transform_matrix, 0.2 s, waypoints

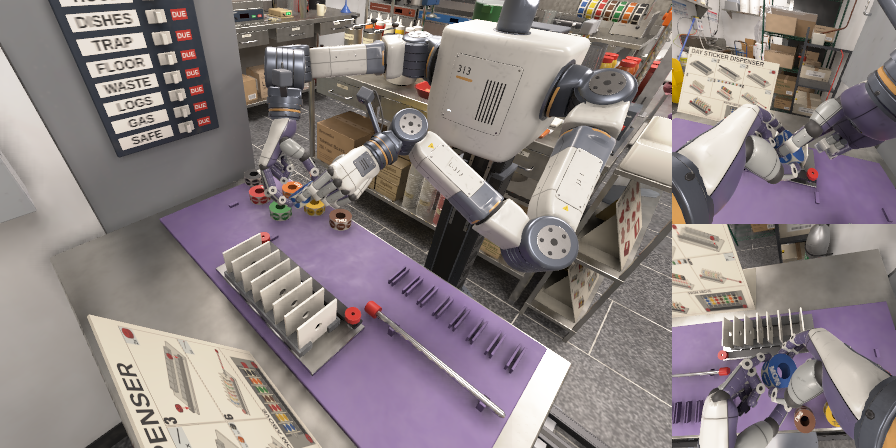R 600 -91 202, -20 64 -74, 80 -33 -50, 51, tips 14 13 124, 24 79 125, 7 80 125, -10 43 56, -22 42 51. L 592 -80 202, 49 -59 -64, -86 -47 -22, 34, tips 15 -13 124, 15 -80 125, 6 -44 71, -10 -40 63, -21 -39 57. Base. Camera 930 323 568, -55 -53 -65, -71 70 4
right matrix: 0.562 0.803 -0.196 0.600 0.692 -0.327 0.644 -0.091 0.453 -0.498 -0.740 0.202; gripper: 0.051; thumb: 0.014 0.013 0.124; index: 0.024 0.079 0.125; middle: 0.007 0.080 0.125; ring: -0.010 0.043 0.056; little: -0.022 0.042 0.051
left matrix: 0.173 -0.857 0.486 0.592 -0.655 -0.468 -0.593 -0.080 0.736 -0.215 -0.642 0.202; gripper: 0.034; thumb: 0.015 -0.013 0.124; index: 0.015 -0.080 0.125; middle: 0.006 -0.044 0.071; ring: -0.010 -0.040 0.063; little: -0.021 -0.039 0.057
base: 0.000 0.000 0.000

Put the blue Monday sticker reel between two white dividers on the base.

right matrix: 0.561 0.805 -0.196 0.601 0.693 -0.326 0.643 -0.091 0.454 -0.497 -0.740 0.202; gripper: 0.061; thumb: 0.014 0.006 0.124; index: 0.023 0.087 0.125; middle: 0.006 0.087 0.125; ring: -0.010 0.042 0.057
left matrix: 0.173 -0.857 0.485 0.592 -0.655 -0.468 -0.594 -0.080 0.736 -0.215 -0.642 0.202; gripper: 0.019; thumb: 0.015 -0.026 0.123; index: 0.016 -0.065 0.124; middle: 0.006 -0.044 0.067; ring: -0.010 -0.040 0.060; little: -0.021 -0.040 0.053
